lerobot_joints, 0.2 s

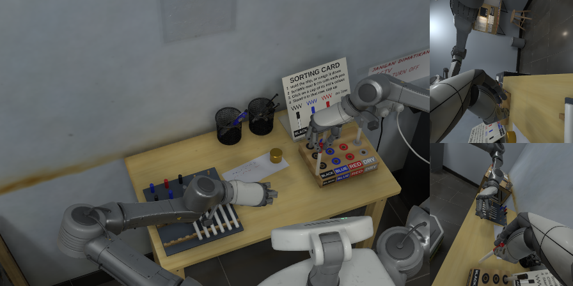R joints 97 91 -92 109 -45 54 134, 509 -245 208, 0 3 -100, 33 94 3, 2, tips 17 42 134, 26 59 136, 7 60 135, -11 46 60. L joints 87 58 -101 124 -11 4 42, 486 -52 99, 47 -53 -71, 59 78 -19, 18, tips 16 -34 134, 25 -68 135, 7 -68 135, -11 -44 71. Torso joints 523. Base. Camera -451 394 1602, 60 -20 -77, -35 -94 -3
{"right_j1.pos": 97.2, "right_j2.pos": 91.4, "right_j3.pos": -92.4, "right_j4.pos": 109.0, "right_j5.pos": -45.0, "right_j6.pos": 54.1, "right_j7.pos": 133.6, "right_grip.pos": 1, "right_thumb_x.pos": 17.1, "right_thumb_y.pos": 41.7, "right_thumb_z.pos": 134.1, "right_index_x.pos": 25.8, "right_index_y.pos": 59.0, "right_index_z.pos": 135.7, "right_middle_x.pos": 6.8, "right_middle_y.pos": 59.9, "right_middle_z.pos": 135.3, "right_ring_x.pos": -10.9, "right_ring_y.pos": 46.0, "right_ring_z.pos": 60.4, "left_j1.pos": 87.4, "left_j2.pos": 57.6, "left_j3.pos": -101.2, "left_j4.pos": 124.4, "left_j5.pos": -10.9, "left_j6.pos": 3.7, "left_j7.pos": 41.9, "left_grip.pos": 17, "left_thumb_x.pos": 15.7, "left_thumb_y.pos": -33.6, "left_thumb_z.pos": 134.4, "left_index_x.pos": 25.2, "left_index_y.pos": -67.7, "left_index_z.pos": 135.1, "left_middle_x.pos": 7.3, "left_middle_y.pos": -67.9, "left_middle_z.pos": 134.8, "left_ring_x.pos": -10.6, "left_ring_y.pos": -43.7, "left_ring_z.pos": 71.4, "t1.pos": 523.0, "forward.pos": 0.0, "left.pos": 0.0, "turn_left.pos": 0.0}

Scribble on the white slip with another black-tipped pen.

{"right_j1.pos": 95.5, "right_j2.pos": 91.7, "right_j3.pos": -91.8, "right_j4.pos": 99.9, "right_j5.pos": -43.4, "right_j6.pos": 60.4, "right_j7.pos": 126.4, "right_grip.pos": 0, "right_thumb_x.pos": 18.1, "right_thumb_y.pos": 55.5, "right_thumb_z.pos": 129.2, "right_index_x.pos": 23.5, "right_index_y.pos": 51.3, "right_index_z.pos": 132.6, "right_middle_x.pos": 6.6, "right_middle_y.pos": 52.9, "right_middle_z.pos": 132.1, "right_ring_x.pos": -10.8, "right_ring_y.pos": 45.5, "right_ring_z.pos": 60.4, "left_j1.pos": 90.7, "left_j2.pos": 65.3, "left_j3.pos": -106.7, "left_j4.pos": 124.8, "left_j5.pos": -4.0, "left_j6.pos": 10.4, "left_j7.pos": 49.1, "left_grip.pos": 17, "left_thumb_x.pos": 16.0, "left_thumb_y.pos": -33.7, "left_thumb_z.pos": 134.4, "left_index_x.pos": 25.2, "left_index_y.pos": -67.1, "left_index_z.pos": 135.0, "left_middle_x.pos": 7.3, "left_middle_y.pos": -68.0, "left_middle_z.pos": 134.9, "left_ring_x.pos": -10.6, "left_ring_y.pos": -43.7, "left_ring_z.pos": 71.4, "t1.pos": 522.8, "forward.pos": 0.0, "left.pos": 0.1, "turn_left.pos": 0.0}
